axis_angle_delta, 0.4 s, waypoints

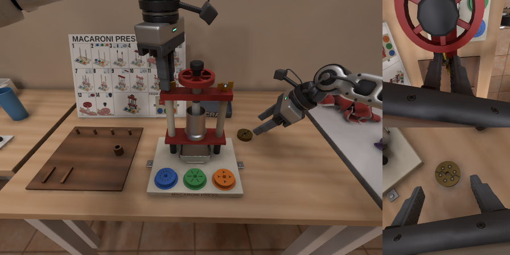R 562 -216 853, 26 51 -82, 89 -45 0, 70. L 494 54 1024, 0 0 -100, -95 32 0, 14. Base. Head 0 40. Camera 125 0 1204, 77 0 -64, 0 -100 0

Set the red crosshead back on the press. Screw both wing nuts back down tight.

right position: 0.0 0.0 0.0; rotation: 0.45 0.66 -0.60 0.1
left position: 0.1 0.0 -0.1; rotation: 0.00 -0.04 -1.00 10.5; gripper: 0.0
head: 0.1 -0.1
